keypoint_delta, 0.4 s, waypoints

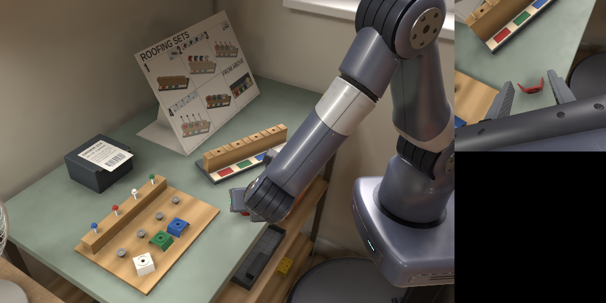R 62 622 628, -7 71 70, 100 1 9, 55. Base. Camera 672, 1 61 79, 100 -1 0

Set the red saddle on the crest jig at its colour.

R498532501501499500501499500
